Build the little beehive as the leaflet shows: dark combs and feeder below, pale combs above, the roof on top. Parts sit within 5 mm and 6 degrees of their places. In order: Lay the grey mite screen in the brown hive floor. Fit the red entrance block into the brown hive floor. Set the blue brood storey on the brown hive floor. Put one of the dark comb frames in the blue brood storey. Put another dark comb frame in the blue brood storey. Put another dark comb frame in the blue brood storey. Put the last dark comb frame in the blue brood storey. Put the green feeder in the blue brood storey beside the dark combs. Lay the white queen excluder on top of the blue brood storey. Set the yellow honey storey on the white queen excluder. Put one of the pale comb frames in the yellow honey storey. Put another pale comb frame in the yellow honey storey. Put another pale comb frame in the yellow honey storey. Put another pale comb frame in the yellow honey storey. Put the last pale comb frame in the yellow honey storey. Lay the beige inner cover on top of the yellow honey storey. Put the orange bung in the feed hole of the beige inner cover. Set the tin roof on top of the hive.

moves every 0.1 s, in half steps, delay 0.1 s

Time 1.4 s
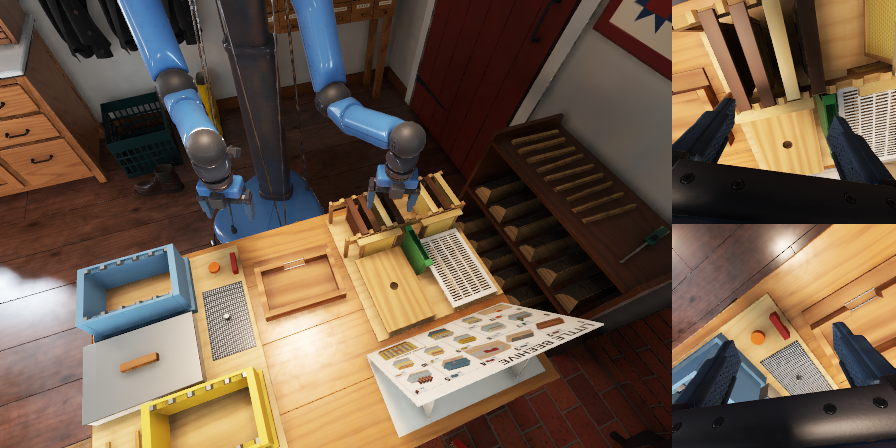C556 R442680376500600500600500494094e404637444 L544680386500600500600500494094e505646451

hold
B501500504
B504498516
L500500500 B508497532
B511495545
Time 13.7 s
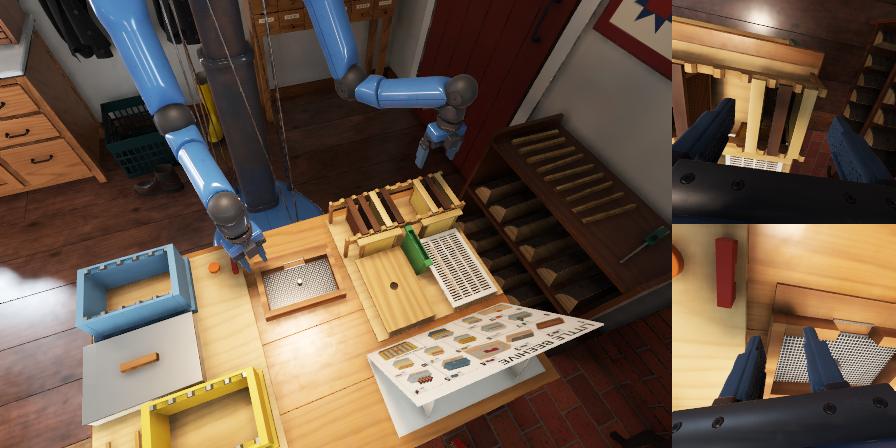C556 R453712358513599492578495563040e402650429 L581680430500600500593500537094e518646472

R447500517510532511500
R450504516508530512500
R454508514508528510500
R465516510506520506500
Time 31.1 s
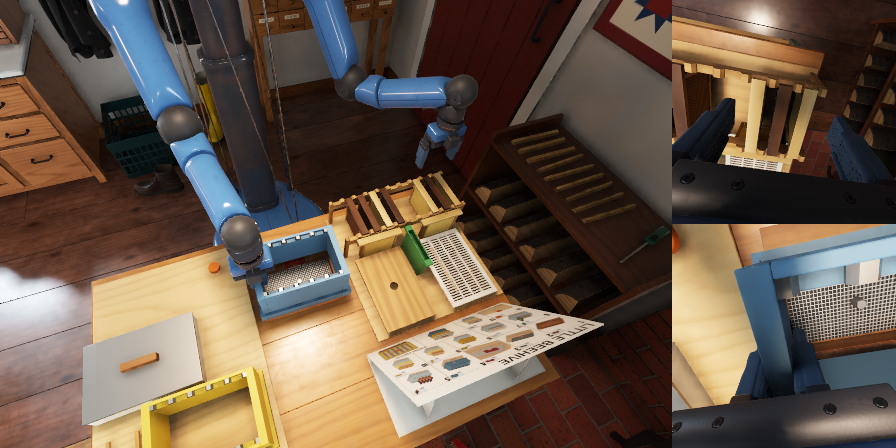C556 R460705340500600500595500533020e416636407 L581680430500600500593500537094e518646472

R500518500
R501508502
hold
hold
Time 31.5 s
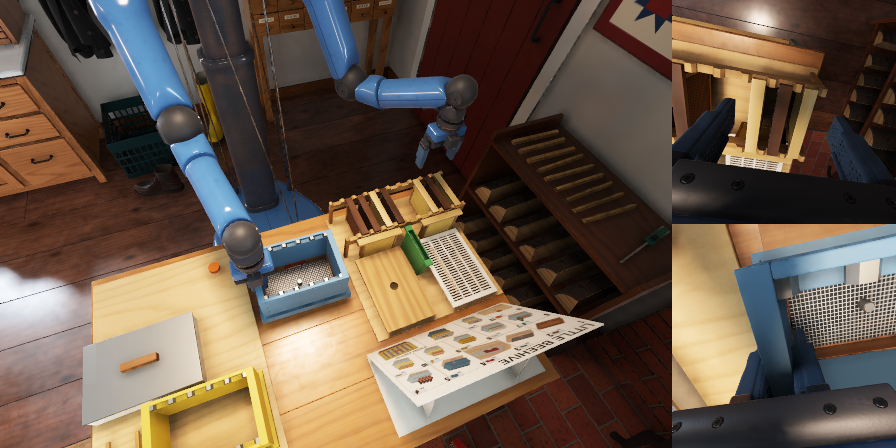C556 R460709340501600500595500533020e416635406 L581680430500600500593500537094e518646472

hold
R501502502500500500518
hold
hold
hold
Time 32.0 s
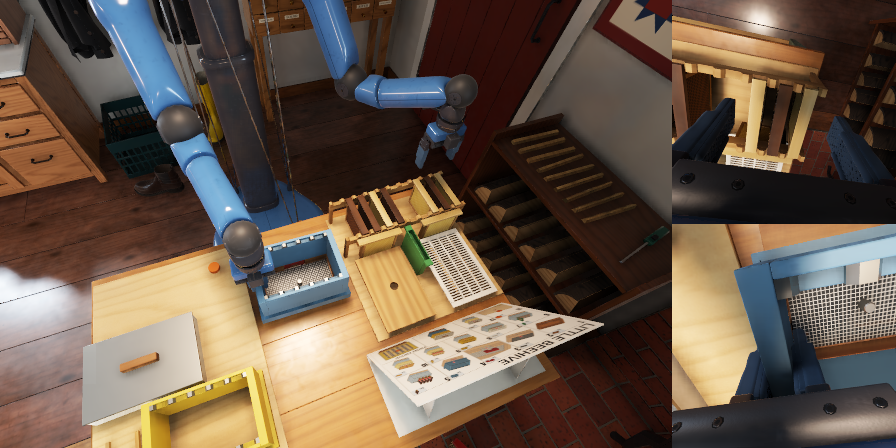C556 R460709340500600500595500533020e417635406 L581680430500600500593500537094e518646472

hold
R498498501
R498494501 L500498500500500500460
R498476501 L502492493497500499460
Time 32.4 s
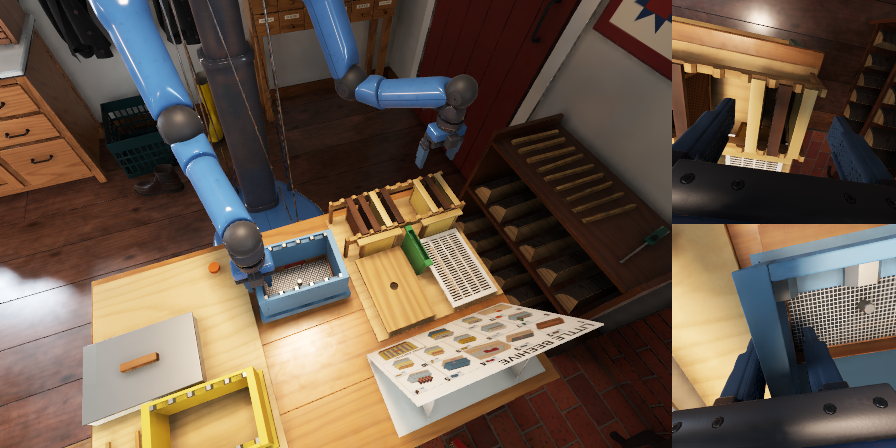C556 R460709340500600500595500533038e416635406 L581680430500600500593500537094e518646472

R500452500 L505492485492500496460
R500426500 L513510472485500495500
R500412500 L518534460478500491460
R500422500 L521552452475502490460
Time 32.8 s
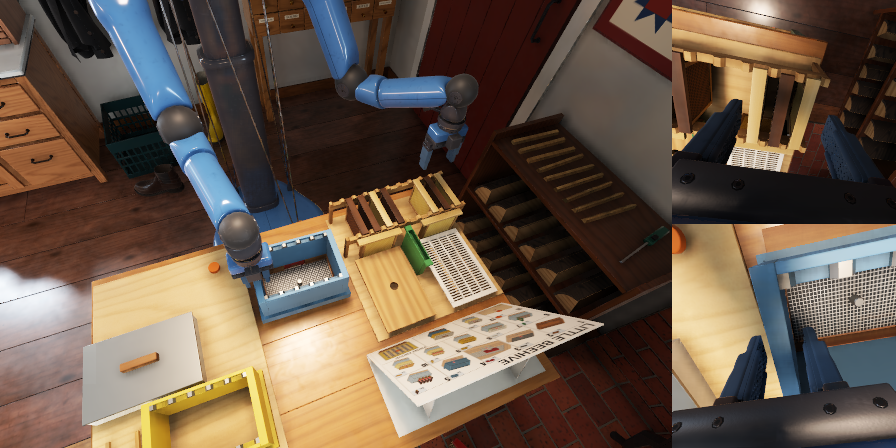C556 R460699340501600500595500533038e415637408 L583681426502600494593500537074e518646472

R500444500 L521562452475502490468
R500470500 L513556466480500492500
L507542483490500495500
L502522495
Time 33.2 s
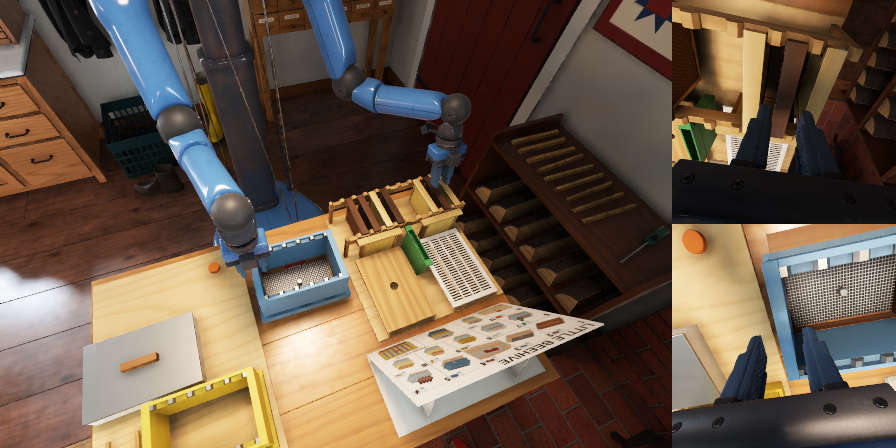C556 R460686341501600500595500533038e416636407 L587693417508597478593500536028e516648473

hold
L500500500
R500500500500500500490
hold
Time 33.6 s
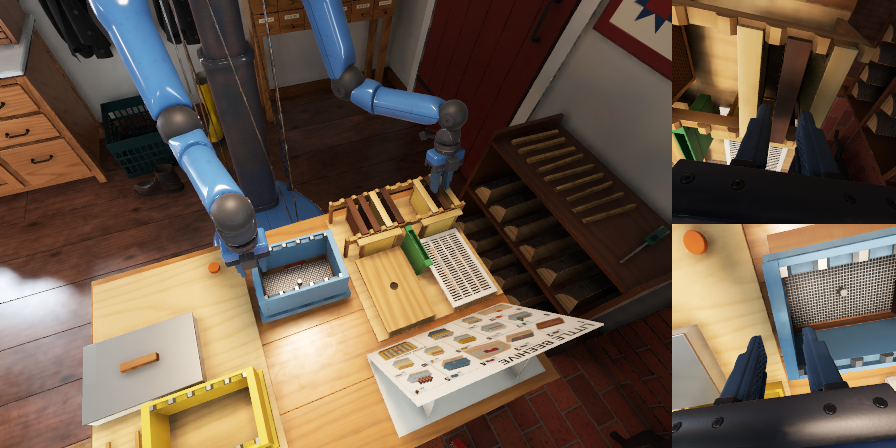C556 R460686341500600500595500533038e416636407 L587696416509597476593500536028e515648474

hold
R500498500
hold
hold
hold
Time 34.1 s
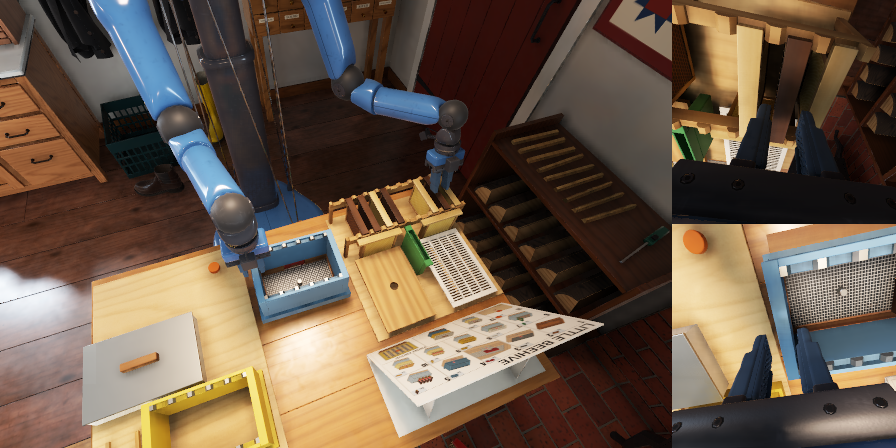C556 R460686340500600500595500533028e416636407 L587696416509597476593500536028e515648474

hold
L498516501498500501500
L497534499
L499538498
L500534500
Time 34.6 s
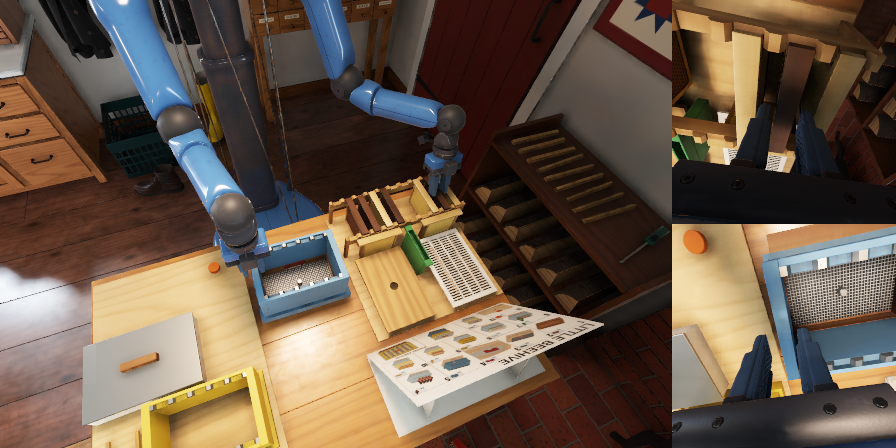C556 R460686340500600500595500533028e416636407 L587701415509597475593501536028e515648474

L500520500
hold
hold
L498498501500502500472
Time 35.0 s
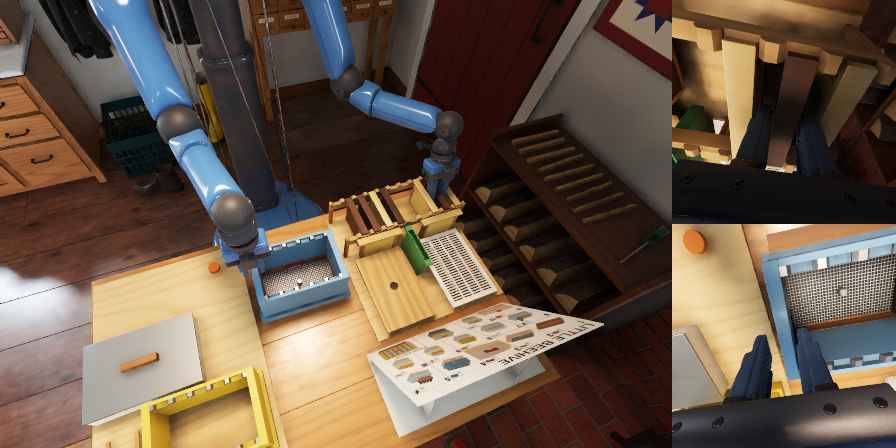C556 R460686340500600500595500533028e416636407 L587704415509596475593501536028e515648474

hold
L501500502500500500500
hold
hold
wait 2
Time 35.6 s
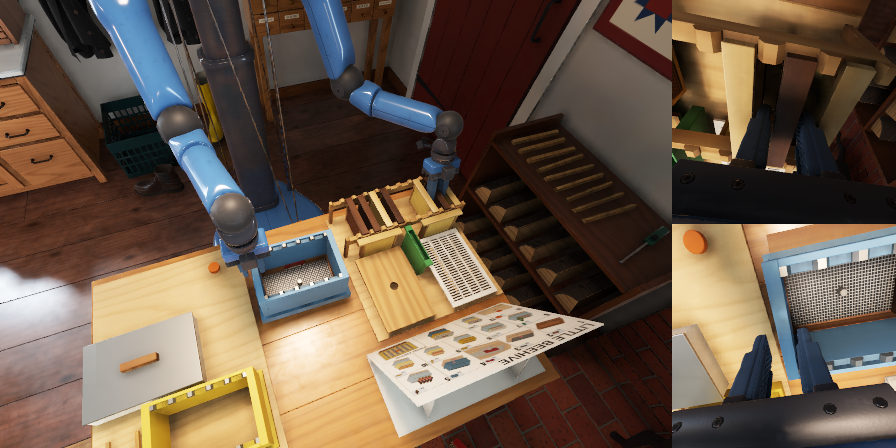C556 R460686340500600500595500533028e416636407 L587704416509597475593501536028e515648474

hold
hold
hold
L500496500
L500476500
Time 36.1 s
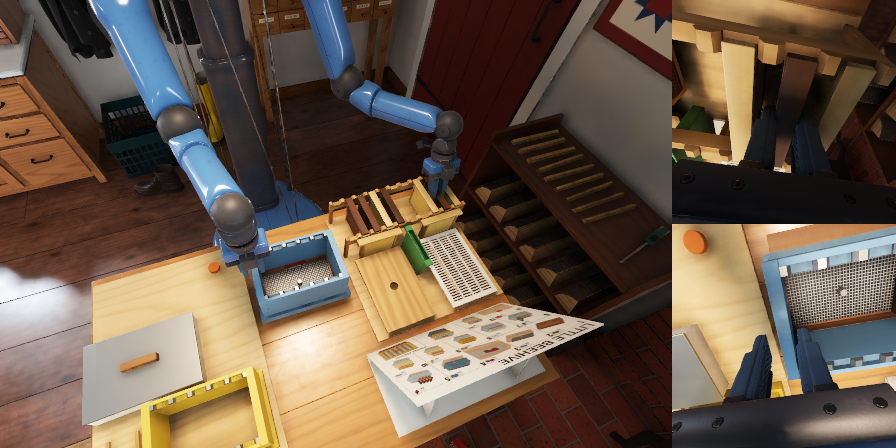C556 R460686340500600500595500533028e416636407 L587704416509597475593501536019e515648474

L500452500
L500426500
L500406500
L497402499
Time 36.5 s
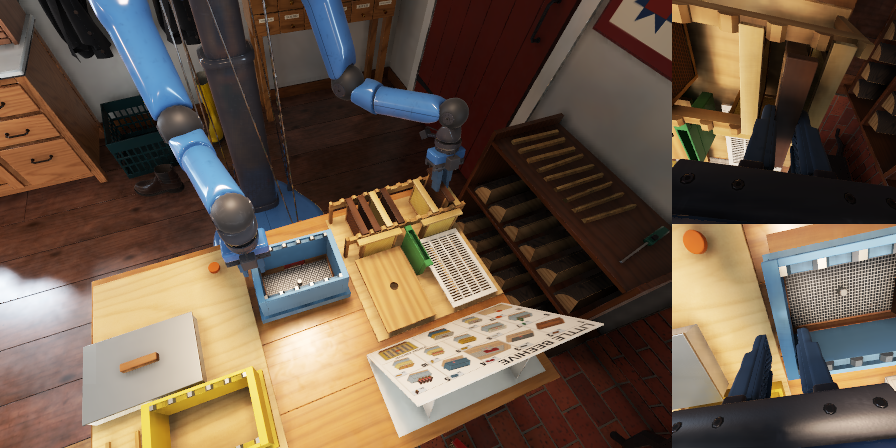C556 R460686340500600500595500533028e416636407 L587692416509596475593500536019e515648474

L492412496
L474438482
L456462465
L436480453
